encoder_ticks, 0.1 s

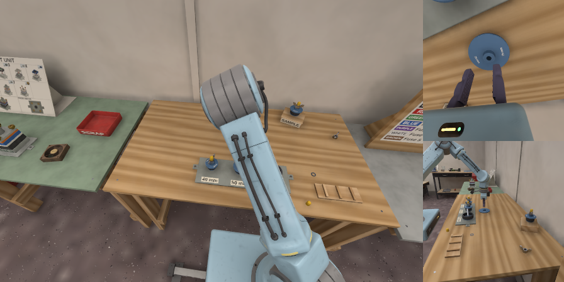R joints -45 43 -42 106 25 54 -26, 541 132 64, 0 0 -100, 12 99 0, 37. Torso joints 508. Base. Camera 18 195 653, 65 8 -76, 12 -99 0
1542,2535,1565,3258,2334,2662,1748,37,508,0,0,2048

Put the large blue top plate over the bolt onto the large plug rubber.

1552,2554,1581,3246,2346,2662,1746,37,508,0,0,2048
